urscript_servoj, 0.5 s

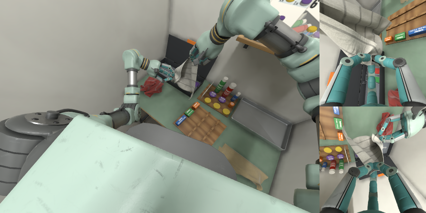R joints 87 16 -71 101 106 -108 71, 545 37 1200, 35 29 -89, 63 64 45, 0, tips 0 -5 148, 6 3 148, -9 7 148. L joints 32 4 19 90 112 -138 56, 560 146 1044, 27 -84 -47, -93 -10 -35, 12, tips 0 14 145, 14 -5 145, -9 -9 144. Torso joints 509. Base. Head 22 60. Camera 89 26 1526, 46 19 -87, 38 -93 0
servoj([1.5201, 0.2820, -1.2363, 1.7581, 1.8492, -1.8778, 1.2360]) # right
rq_move(255) # right
set_thumb([0.000, -0.005, 0.148]) # right
set_index([0.006, 0.003, 0.148]) # right
set_middle([-0.009, 0.007, 0.148]) # right
servoj([0.5582, 0.0661, 0.3349, 1.5716, 1.9538, -2.4082, 0.9718]) # left
rq_move(234) # left
set_thumb([0.000, 0.014, 0.145]) # left
set_index([0.014, -0.005, 0.145]) # left
set_middle([-0.009, -0.009, 0.144]) # left
set_torso([0.509])
set_base([0.000, 0.000, 0.0000])
set_head([0.3844, 1.0472])

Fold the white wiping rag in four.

rq_move(174) # right
set_thumb([0.000, 0.026, 0.126]) # right
set_index([-0.029, -0.017, 0.115]) # right
set_middle([0.027, -0.016, 0.116]) # right
servoj([0.5543, 0.0778, 0.3316, 1.5781, 1.9692, -2.4086, 0.9800]) # left
rq_move(178) # left
set_thumb([0.000, 0.032, 0.147]) # left
set_index([0.027, -0.016, 0.147]) # left
set_middle([-0.028, -0.016, 0.147]) # left
